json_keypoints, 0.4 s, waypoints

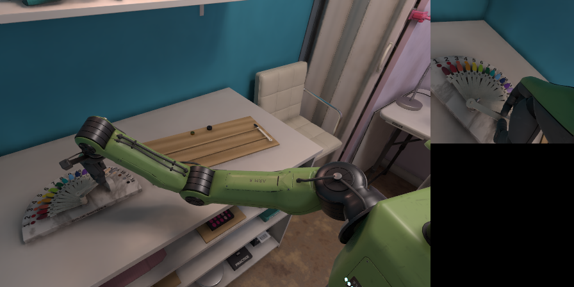R 596 -499 91, -10 12 -99, 48 -86 -16, 0, tips 17 35 107, 19 55 107, 7 43 70, -10 40 63. Base. Camera 443 68 659, -26 -72 -64, -95 30 4
{"arm": {"points": [607.6, -513.6, 209.2, 590.8, -490.2, 92.3, 600.4, -507.5, 89.2], "thumb": [17.5, 34.6, 106.5], "index": [18.8, 54.7, 107.4], "middle": [6.8, 43.3, 70.3], "ring": [-9.8, 40.4, 62.9]}, "base": [0.0, 0.0, 0.000]}

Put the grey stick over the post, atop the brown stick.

{"arm": {"points": [608.9, -527.0, 203.2, 592.4, -503.5, 86.2, 601.8, -520.9, 83.1], "thumb": [17.5, 36.0, 105.8], "index": [18.8, 53.9, 107.4], "middle": [6.7, 43.2, 70.5], "ring": [-9.8, 40.4, 63.4]}, "base": [-0.3, 0.0, 0.000]}
